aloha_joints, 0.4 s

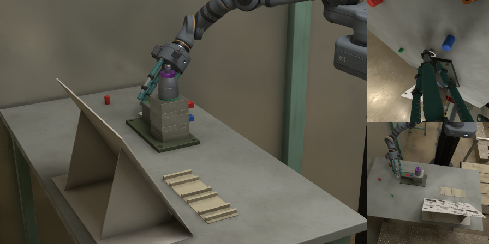R joints 90 -35 88 42 44 64 -42, 541 -491 49, 70 24 -67, -64 -22 -74, 50. Torso joints 868. Camera 1237 1213 719, -40 -83 -38, -90 44 -2
[1.578, -0.605, 1.537, 0.729, 0.766, 1.112, -0.729, 0.39, 0.868]

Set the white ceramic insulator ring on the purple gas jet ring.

[1.497, -0.531, 1.609, 0.654, 0.769, 1.104, -0.720, 0.34, 0.868]
